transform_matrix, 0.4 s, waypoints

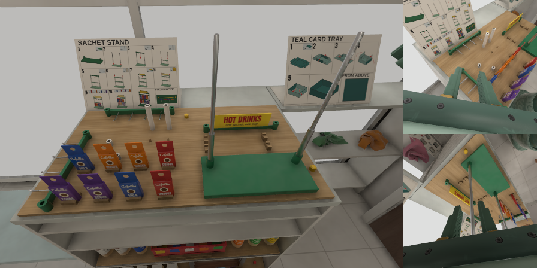R 443 -405 368, 28 31 -91, -84 53 -7, 30. L 596 443 303, 48 -64 -61, -84 -52 -11, 30. Base. Head -7 42. Camera 163 -10 482, 73 -9 -68, -12 -99 0
right matrix: -0.462 -0.843 0.276 0.443 -0.787 0.533 0.311 -0.405 -0.409 -0.074 -0.909 0.368; gripper: 0.030
left matrix: 0.247 -0.844 0.476 0.596 -0.563 -0.525 -0.638 0.443 0.788 -0.111 -0.605 0.303; gripper: 0.030
base: 0.000 0.000 0.000
head: -0.125 0.741

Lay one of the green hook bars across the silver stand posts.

right matrix: -0.462 -0.843 0.276 0.445 -0.787 0.533 0.312 -0.405 -0.410 -0.073 -0.909 0.367
left matrix: 0.249 -0.843 0.476 0.596 -0.560 -0.527 -0.639 0.442 0.790 -0.108 -0.604 0.303; gripper: 0.029
base: 0.044 -0.075 -0.026
